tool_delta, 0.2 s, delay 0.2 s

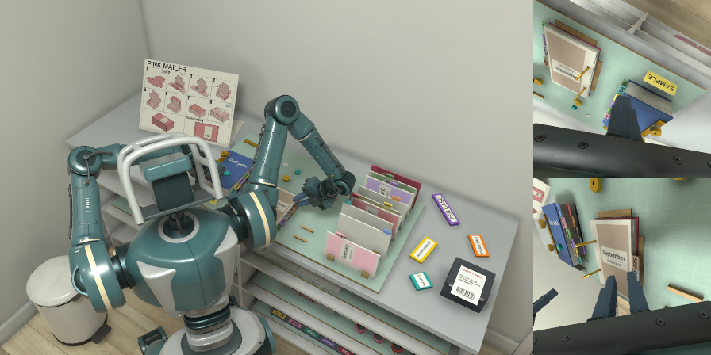R 117 1140 1078, -63 72 31, 68 69 -23, 16. L -159 1087 1109, 32 91 27, -90 20 38, 0. Base. Camera 1233, 0 69 72, 100 -1 0

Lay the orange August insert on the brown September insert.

R521495447487486470500 L500500500 B500500500
